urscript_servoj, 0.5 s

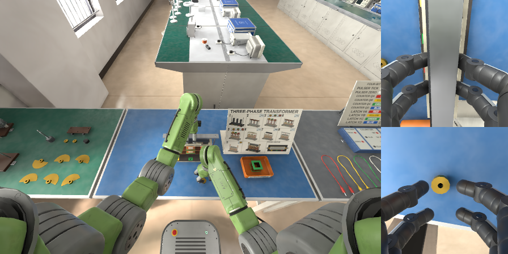R joints -22 -40 70 65 141 116 -120, 372 -81 887, -1 0 -100, 24 -97 0, 29, tips 18 -24 146, 18 21 145, -18 21 145, -18 -21 145. L joints -23 20 30 64 118 150 -39, 546 -3 1010, 0 0 -100, 100 -1 0, 23, tips 18 17 145, 18 -22 146, -18 -22 146, -18 17 145. Torso joints 825. Base. Head 0 52. Camera 111 -1 1664, 61 0 -79, 0 -100 0
servoj([-0.3842, -0.7031, 1.2157, 1.1287, 2.4696, 2.0191, -2.0995]) # right
rq_move(196) # right
set_thumb([0.018, -0.024, 0.146]) # right
set_index([0.018, 0.021, 0.145]) # right
set_middle([-0.018, 0.021, 0.145]) # right
set_ring([-0.018, -0.021, 0.145]) # right
servoj([-0.4085, 0.3504, 0.5224, 1.1144, 2.0544, 2.6257, -0.6879]) # left
rq_move(209) # left
set_thumb([0.018, 0.017, 0.145]) # left
set_index([0.018, -0.022, 0.146]) # left
set_middle([-0.018, -0.022, 0.146]) # left
set_ring([-0.018, 0.017, 0.145]) # left
set_torso([0.825])
set_base([0.000, 0.000, 0.0000])
set_head([-0.0003, 0.9090])

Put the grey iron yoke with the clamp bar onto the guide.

servoj([-0.4007, -0.7002, 1.1904, 1.1301, 2.4948, 1.9803, -2.1058]) # right
rq_move(182) # right
set_thumb([0.018, -0.026, 0.147]) # right
set_index([0.018, 0.026, 0.146]) # right
set_middle([-0.018, 0.026, 0.147]) # right
set_ring([-0.018, -0.026, 0.146]) # right
servoj([-0.4093, 0.3456, 0.5439, 1.1072, 2.0351, 2.6484, -0.7063]) # left
rq_move(239) # left
set_thumb([0.018, -0.019, 0.122]) # left
set_index([0.018, 0.029, 0.110]) # left
set_middle([-0.018, 0.028, 0.111]) # left
set_ring([-0.018, -0.031, 0.109]) # left
set_base([0.000, 0.000, -0.0001])
